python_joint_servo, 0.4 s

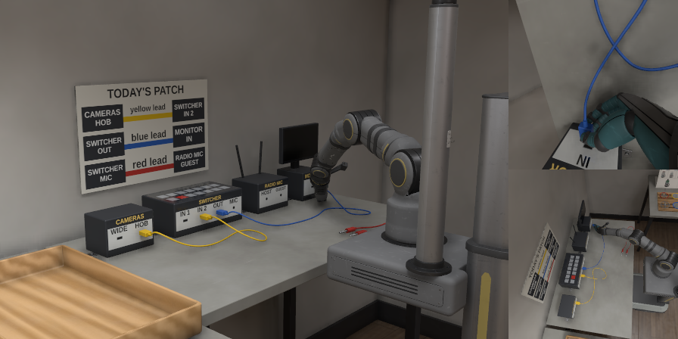R joints 26 67 -5 58 123 -14 75, 631 -397 44, 66 -75 -7, -3 6 -100, 7, tips 12 29 104, 19 48 105, 5 49 105. Torso joints 523. Base. Camera -601 1242 522, 67 -71 -20, -73 -69 0
arm.servo_j([0.457, 1.173, -0.087, 1.020, 2.138, -0.248, 1.303])
arm.gripper.move(0.007)
arm.move_thumb(0.012, 0.029, 0.104)
arm.move_index(0.019, 0.048, 0.105)
arm.move_middle(0.005, 0.049, 0.105)
torso.move(0.523)
base.move(0.000, 0.000, 0.000)

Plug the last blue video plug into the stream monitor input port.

arm.servo_j([0.402, 1.203, -0.169, 0.996, 2.110, -0.244, 1.376])
arm.gripper.move(0.000)
arm.move_thumb(0.013, 0.042, 0.099)
arm.move_index(0.018, 0.043, 0.103)
arm.move_middle(0.005, 0.041, 0.102)
